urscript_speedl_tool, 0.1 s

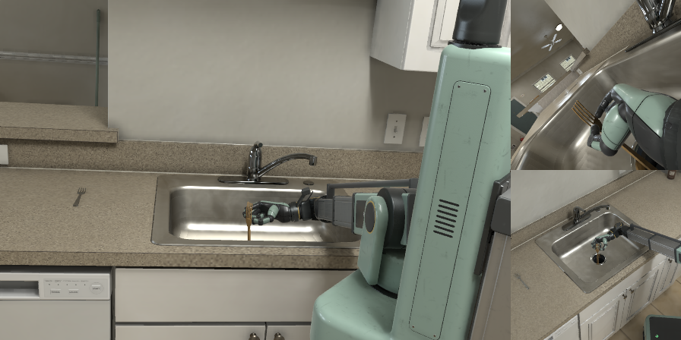R 34 710 1656, -72 26 -64, -66 0 75, 7, tips 17 31 107, 18 63 110, 6 45 63, -10 43 56. Camera 1600, 2 31 95, 100 -8 0

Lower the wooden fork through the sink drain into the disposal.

speedl(in_tool([-0.057, -0.004, 0.023, 0.00, 0.00, 0.00]), a=5)
rq_move(255)
set_thumb([0.000, 0.000, 0.000])
set_index([0.000, 0.000, 0.000])
set_middle([0.000, 0.000, 0.000])
set_ring([0.000, 0.000, 0.000])
